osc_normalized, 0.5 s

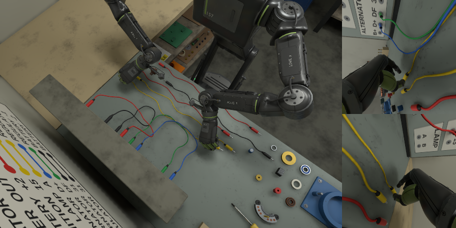R 473 -265 24, 1 -64 -77, 100 1 1, 10, tips 15 29 124, 15 64 126, 6 44 74, -10 40 66, -21 39 59. L 477 284 29, -5 64 -77, -100 -10 -1, 10, tips 15 -29 124, 15 -65 125, 6 -43 74, -10 -41 66, -21 -39 59. Base. Camera 732 302 922, -26 -27 -93, -64 77 -5

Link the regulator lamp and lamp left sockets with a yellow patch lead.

[0.001, 0.006, -0.102, 0.000, 0.000, 0.000, 0.79, 0.000, 0.000, 0.000, 0.000, 0.000, 0.000, 0.000, 0.000, 0.000, 0.000, 0.000, 0.000, 0.000, 0.000, 0.000, 0.001, 0.004, -0.116, -0.003, 0.004, 0.058, 0.80, 0.000, 0.000, 0.000, 0.000, 0.000, 0.000, 0.000, 0.000, 0.000, 0.000, 0.000, 0.000, 0.000, 0.000, 0.000, 0.000, 0.000, 0.000]
